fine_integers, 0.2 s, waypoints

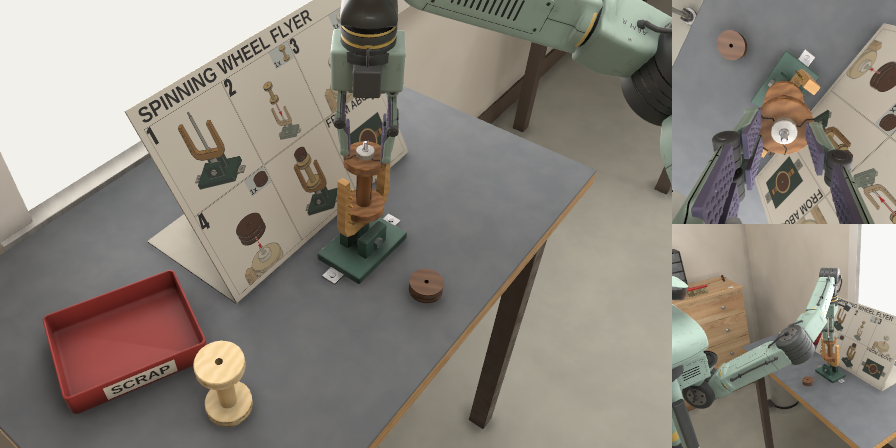R 767 -82 206, 0 0 -100, 86 51 0, 40. Base. Camera 409 510 763, 40 -58 -72, -83 -56 -1
76713,-8210,20628,-15571,-27276,6,3991,0,0,0

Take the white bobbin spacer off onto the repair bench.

76687,-8222,20526,-15567,-27280,6,3992,-12,18,3
